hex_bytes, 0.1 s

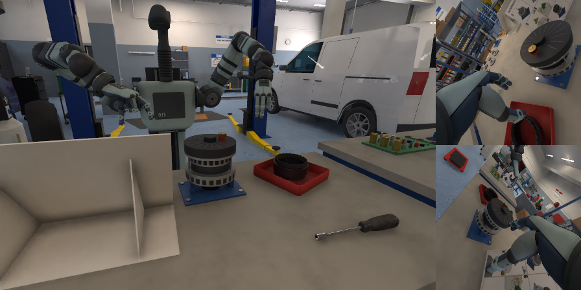R -248 143 654, 22 98 -3, 97 -22 -11, 81, tips 12 -10 103, 20 89 104, 6 89 105, -8 34 55. L 142 143 753, -1 100 -1, 10 1 99, 56, tips 13 -5 104, 20 -74 105, 6 -74 106, -8 -34 55. Base. Camera 384, 0 33 95, 100 -1 0

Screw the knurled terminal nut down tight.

8008008008008008000008008008008008008008008008008008008007828657F97F47FF77C0F880382A7FE8017E58018017D47F7800800800800800800
